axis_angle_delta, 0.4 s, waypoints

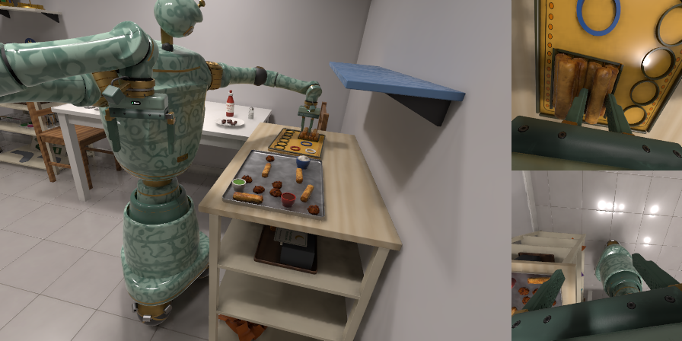R 363 -326 220, 0 0 -100, -82 -58 0, 110. L 434 651 54, -1 0 -100, -98 -22 1, 30. Base. Camera 852 -699 460, -42 80 -44, 86 50 8

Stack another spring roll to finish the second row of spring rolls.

right position: 0.0 0.0 -0.1
left position: 0.0 -0.4 2.0; rotation: 0.18 -0.97 -0.17 0.1
base: 0.0 0.0 0.0
